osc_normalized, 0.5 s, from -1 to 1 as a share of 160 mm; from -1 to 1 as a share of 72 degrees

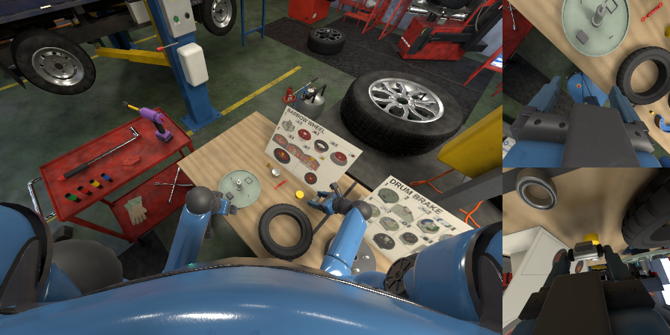R 446 -294 75, 50 45 -74, -66 75 0, 66. L 333 123 220, 25 -9 -96, -19 -98 5, 94. Base. Camera 99 2 892, 53 2 -85, 3 -100 0

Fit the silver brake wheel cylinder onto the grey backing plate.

[-0.019, -0.018, 0.034, 0.176, -0.199, 0.000, -0.19, 0.000, 0.000, 0.000, 0.000, 0.000, 0.000, -1.00, 0.000, 0.000, 0.000]
